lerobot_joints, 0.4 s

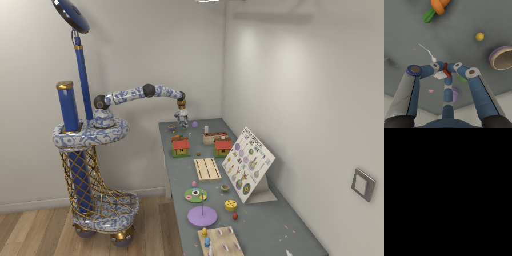R joints 10 74 52 62 -60 64 -62, 668 133 69, 8 -2 -100, -21 98 -4, 13, tips 0 -17 146, 6 3 146, -17 11 146. Torso joints 591. Base. Camera 280 -1993 953, 19 90 -39, 98 -21 -1
{"j1.pos": 10.3, "j2.pos": 73.6, "j3.pos": 52.2, "j4.pos": 61.9, "j5.pos": -59.5, "j6.pos": 64.4, "j7.pos": -61.5, "grip.pos": 9, "thumb_x.pos": 0.0, "thumb_y.pos": -17.4, "thumb_z.pos": 145.9, "index_x.pos": 5.7, "index_y.pos": 3.1, "index_z.pos": 145.8, "middle_x.pos": -17.2, "middle_y.pos": 10.6, "middle_z.pos": 146.0, "t1.pos": 590.9, "forward.pos": 0.0, "left.pos": 0.0, "turn_left.pos": 0.0}

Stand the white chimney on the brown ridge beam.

{"j1.pos": 10.8, "j2.pos": 73.6, "j3.pos": 53.2, "j4.pos": 61.9, "j5.pos": -59.9, "j6.pos": 65.1, "j7.pos": -61.6, "grip.pos": 0, "thumb_x.pos": 0.0, "thumb_y.pos": -10.4, "thumb_z.pos": 143.0, "index_x.pos": -3.4, "index_y.pos": -1.9, "index_z.pos": 139.9, "middle_x.pos": -7.3, "middle_y.pos": 4.4, "middle_z.pos": 141.0, "t1.pos": 591.3, "forward.pos": 0.0, "left.pos": 0.0, "turn_left.pos": 0.0}
